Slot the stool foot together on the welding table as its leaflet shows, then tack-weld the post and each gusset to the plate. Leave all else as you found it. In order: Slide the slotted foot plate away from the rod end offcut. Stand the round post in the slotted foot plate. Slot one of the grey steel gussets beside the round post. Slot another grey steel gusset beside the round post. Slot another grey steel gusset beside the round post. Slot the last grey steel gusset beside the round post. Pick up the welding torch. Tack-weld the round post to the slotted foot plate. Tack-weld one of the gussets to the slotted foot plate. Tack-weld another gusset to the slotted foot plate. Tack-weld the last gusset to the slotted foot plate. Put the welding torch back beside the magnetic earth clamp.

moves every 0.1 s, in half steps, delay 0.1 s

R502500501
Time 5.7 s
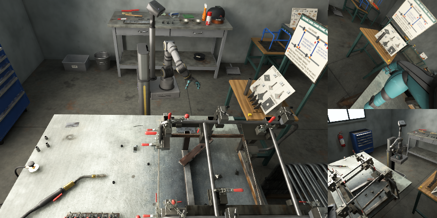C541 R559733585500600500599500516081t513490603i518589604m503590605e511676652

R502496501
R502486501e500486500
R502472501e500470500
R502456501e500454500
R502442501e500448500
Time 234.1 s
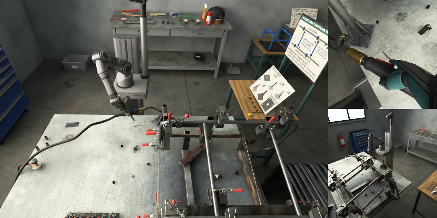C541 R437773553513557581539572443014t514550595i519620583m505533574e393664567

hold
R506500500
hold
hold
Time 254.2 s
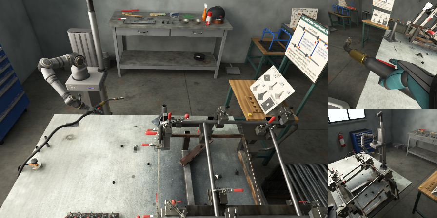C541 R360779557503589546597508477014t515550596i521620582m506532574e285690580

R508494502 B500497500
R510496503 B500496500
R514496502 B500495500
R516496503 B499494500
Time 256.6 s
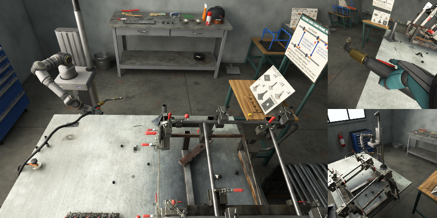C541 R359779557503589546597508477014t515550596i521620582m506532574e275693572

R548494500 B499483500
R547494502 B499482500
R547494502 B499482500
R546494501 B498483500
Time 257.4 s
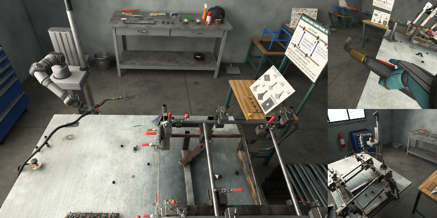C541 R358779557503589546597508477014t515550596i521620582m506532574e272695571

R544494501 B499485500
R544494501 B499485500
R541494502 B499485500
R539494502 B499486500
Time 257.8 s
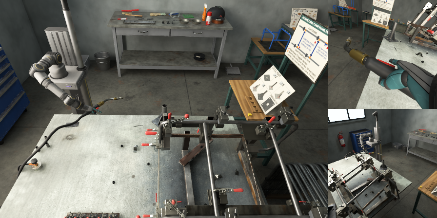C541 R358780557503589546597508477014t515550596i521620582m506532574e272697571

R537494501 B499486500
R537494503 B499487500
R533494502 B499488500
R533494502 B500489500
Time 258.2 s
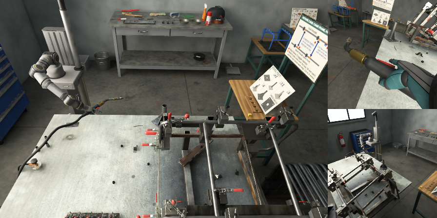C541 R358780557503589546597508477014t515550596i521620582m506532574e271698571

R530494503 B500489500
R529494502 B499490500
R526494504 B499491500
R524494503 B499492500
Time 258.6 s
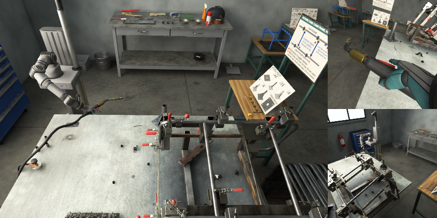C541 R358780557503589546597508477014t515550596i521620582m506532574e270699572

R522494503 B500493500
R518494501 B500494500
R516494503 B500494500
R513494504 B499495500
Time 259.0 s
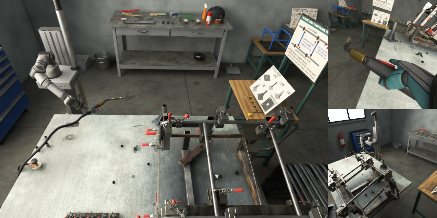C541 R359780557503589546597508477014t515550596i521620582m506532574e270701573

R511492504 B500497500
R510492503 B500498500
R508494502
R509494505
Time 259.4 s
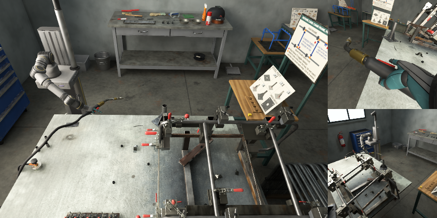C541 R359780557503589546597508477014t515550596i521620582m506532574e270701573

R513492506
R515492507 B501499500
R512492508 B502498500
R510494509 B502497500
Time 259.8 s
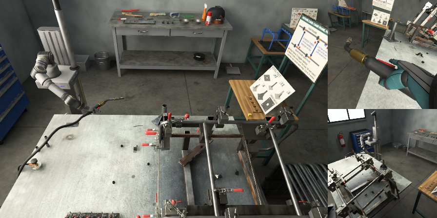C541 R360780557503589546597508477014t515551596i521620582m506532574e271702573

R509494511 B503497500
R510494514 B504497500
R512494514 B504496500
R514492515 B504495500
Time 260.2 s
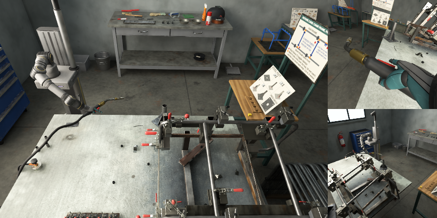C541 R360780557503589546597508477014t515551596i521620582m506532574e271702572

R515492519 B505495500
R517492520 B506494500
R519494520 B507493500
R519492520 B507493500
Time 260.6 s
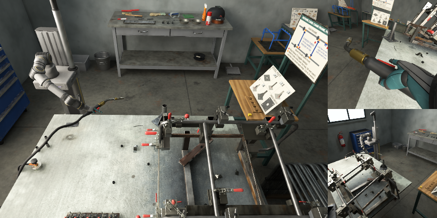C541 R360780557503589546597508477014t515551596i521620582m506532574e270701570

R520492523 B507493500
R523494526 B508492500
R523492526 B509491500
R525492527 B509491500
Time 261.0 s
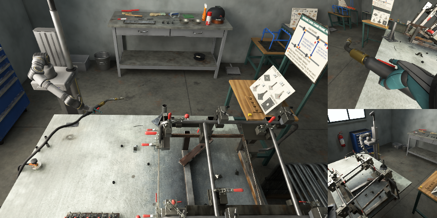C541 R360780556503589546597508477014t515550596i521620582m506532574e268701567

R527492529 B509491500
R528494532 B509491500
R528494532 B510490500
R530494532 B511489500
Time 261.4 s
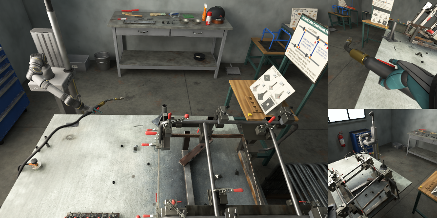C541 R360780556503589546597508477014t515550596i521620582m506532574e268700565

R530492532 B511489501
R530492532 B511489500
R531492535 B511489500
R531492535 B511489500
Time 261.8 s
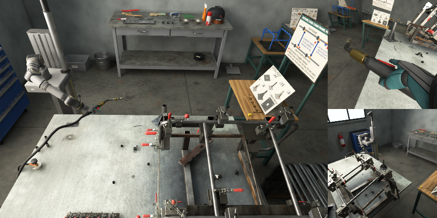C541 R359780556503589546597508477014t515550596i521620582m506532574e267700562

R533492535 B512488500
R534492538 B512488500
R533492535 B512488500
R534492538 B512488500
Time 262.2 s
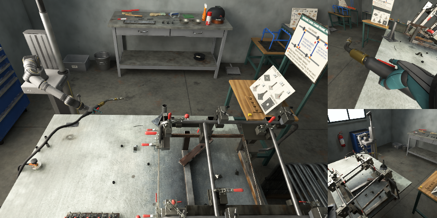C541 R359780556503589546597509477014t515550596i521620582m506532574e265700559

R535492536 B512487500
R534492538 B513487500
R534492538 B513487500
R535492536 B512488501
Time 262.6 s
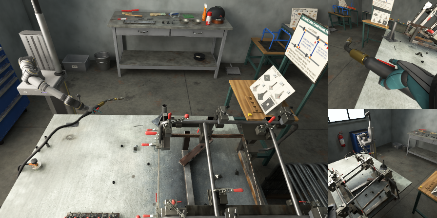C541 R359780556503589546597509477014t515550596i521620582m506532574e264700556

R536492538 B512488501
R536492538 B513488500
R534492538 B513487500
R535492536 B512487500
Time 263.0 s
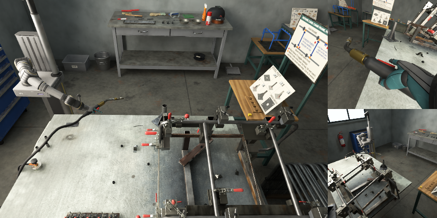C541 R359780556503589546597509478014t515551596i521620582m506532574e263700553

R534492538 B512488500
R535492536 B512488500
R533494535 B511488500
R531492535 B511489500
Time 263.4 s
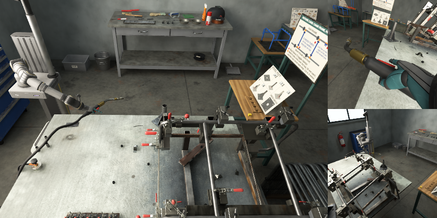C541 R359780556503589546597509478014t515551596i521620582m506532574e263701552

R531492537 B511489500
R534492533 B511489500
R531492535 B511489500
R530490532 B510490500
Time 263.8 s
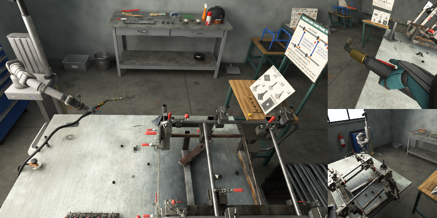C541 R359780556503589546597509478014t515550596i521620582m506532574e262703551

R528492532 B510490500
R528492532 B509491500
R527492529 B509491500
R527490529 B509491500
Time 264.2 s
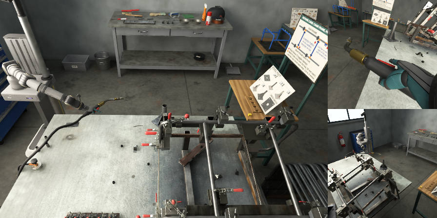C541 R359780557503589546597509478014t515551596i521620582m506532574e261704550

R525490527 B508492500
R522490523 B507493500
R523492526 B507493500
R520492523 B507493500
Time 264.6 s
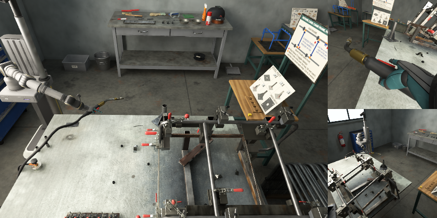C541 R359780557503589546597509478014t515551596i521620582m506532574e260706551

R519490520 B506494500
R517490520 B505494500
R517492520 B505495500
R516492517 B505496500
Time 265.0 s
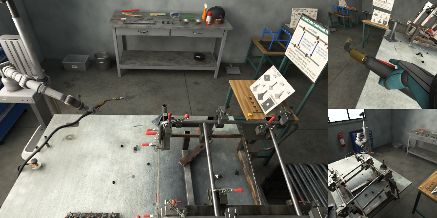C541 R359780557503589546597509477014t515551596i521620582m506532574e260707551

R514492515 B504496500
R512492514 B503497501
R511490512 B502497501
R510490509 B502498500
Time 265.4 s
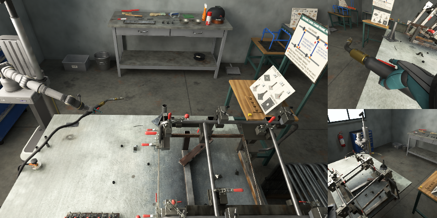C541 R359780557503589546597509478014t515551596i521620582m506532574e259709552

R508490509
hold
hold
hold
